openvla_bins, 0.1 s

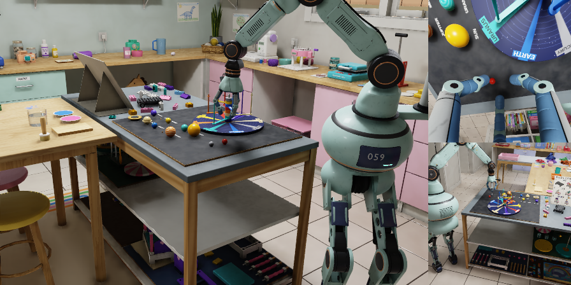R 57 -121 1663, -10 93 35, 99 13 -9, 42, tips 0 -29 146, 25 14 147, -25 15 147. Base. Camera 1331, 2 -94 -34

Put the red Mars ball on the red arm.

127 141 122 128 128 129 75 128 128 128 128 128 128 128 128 128 128 128 128
